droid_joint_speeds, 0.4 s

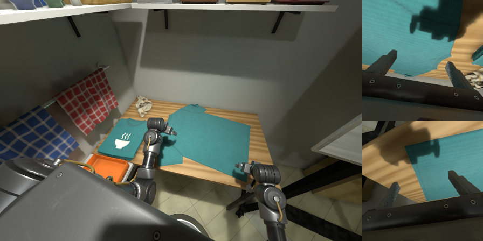R joints 6 6 -14 109 0 -85 15, 523 -207 98, 47 1 -88, -2 100 0, 110. L joints 13 -5 15 103 0 -86 -16, 573 321 123, 50 0 -87, 0 100 0, 110. Torso joints 878. Base. Head 23 46. Camera 125 31 775, 64 27 -72, 39 -92 0

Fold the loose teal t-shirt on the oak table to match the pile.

[-0.02, 0.05, -0.09, -0.07, 0.03, 0.08, 0.06, 0.33, -0.44, -0.10, -0.03, 0.42, -0.02, -0.01, 0.00, 0.33, 0.000, 0.000, 0.000, 0.000, 0.00, 0.00]
